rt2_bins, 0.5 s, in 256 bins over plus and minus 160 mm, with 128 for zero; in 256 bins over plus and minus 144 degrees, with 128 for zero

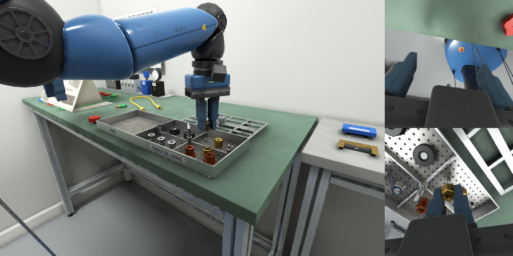R 501 -236 58, 0 0 -100, 87 -50 0, 18. L 342 296 99, 0 0 -100, 0 -100 0, 94. Base. Camera 131 -497 224, 72 60 -36, 63 -77 -2

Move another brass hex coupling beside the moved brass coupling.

0 128 128 122 128 128 128 255 128 128 128 128 128 128 0 128 128 128
